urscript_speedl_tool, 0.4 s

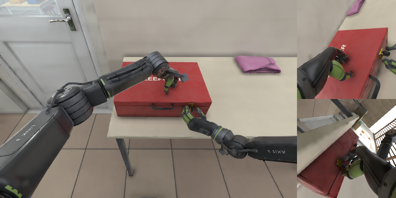R 196 522 400, -9 2 100, -99 13 -10, 30, tips 15 24 124, 21 69 125, 4 69 125, -13 69 121, -27 72 109. L 103 479 500, 1 100 2, -59 2 -81, 40, tips 15 -19 124, 21 -74 125, 4 -75 125, -13 -75 122, -27 -77 109. Base. Head 0 48. Camera 615, 0 74 67, 100 0 0

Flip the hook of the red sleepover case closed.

speedl(in_tool([0.000, -0.004, -0.006, 0.00, 0.00, 0.00]), a=5) # right
rq_move(174) # right
set_thumb([0.000, 0.000, 0.000]) # right
set_index([0.000, 0.000, 0.000]) # right
set_middle([0.000, 0.000, 0.000]) # right
set_ring([0.000, 0.000, 0.000]) # right
set_little([0.000, 0.000, 0.000]) # right
speedl(in_tool([0.000, 0.000, 0.000, 0.00, 0.00, 0.00]), a=5) # left
rq_move(189) # left
set_thumb([0.000, 0.000, 0.000]) # left
set_index([0.000, 0.000, 0.000]) # left
set_middle([0.000, 0.000, 0.000]) # left
set_ring([0.000, 0.000, 0.000]) # left
set_little([0.000, 0.000, 0.000]) # left
set_base([0.000, 0.000, 0.000])
set_head([0.00, 0.00])
